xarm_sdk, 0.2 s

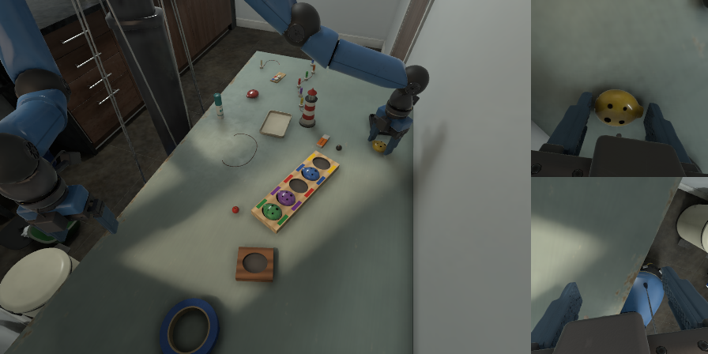R 576 -65 104, 0 0 -100, 0 -100 0, 94. L 359 743 23, 0 0 -100, -95 -32 0, 62. Base. Camera 887 267 598, -61 11 -78, 17 99 0
right.set_servo_cartesian([576.5, -65.1, 104.5, 180.0, 0.0, 0.0])
right.set_gripper_position(850)
left.set_servo_cartesian([358.7, 742.7, 23.5, 179.9, -0.2, -71.6])
left.set_gripper_position(562)
base.move(0.0, 0.0, 0.0)

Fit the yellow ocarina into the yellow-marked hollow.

right.set_servo_cartesian([576.5, -65.2, 104.4, 180.0, 0.0, 0.0])
left.set_servo_cartesian([358.5, 742.4, 23.8, 179.9, -0.2, -71.6])
left.set_gripper_position(443)
